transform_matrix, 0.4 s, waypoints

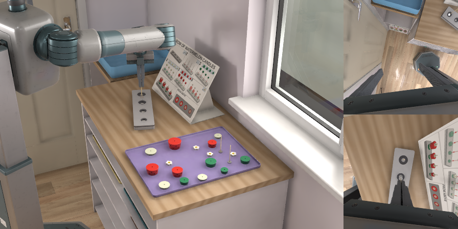R 633 -21 127, 0 1 -100, 75 -66 0, 2. L 384 546 435, 0 0 -100, 0 -100 0, 128. Base. Camera -868 -1659 1238, 63 60 -50, 69 -73 -1
right matrix: 0.660 0.751 0.003 0.633 0.751 -0.660 0.005 -0.021 0.006 -0.001 -1.000 0.127; gripper: 0.002
left matrix: 1.000 0.001 -0.003 0.384 0.001 -1.000 -0.002 0.546 -0.003 0.002 -1.000 0.435; gripper: 0.128
base: 0.000 0.000 0.000

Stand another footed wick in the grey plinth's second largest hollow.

right matrix: 0.661 0.751 0.003 0.632 0.750 -0.661 0.009 -0.023 0.009 -0.004 -1.000 0.120; gripper: 0.000
left matrix: 1.000 0.001 -0.001 0.385 0.001 -1.000 -0.001 0.546 -0.001 0.001 -1.000 0.435
base: 0.000 0.001 0.001
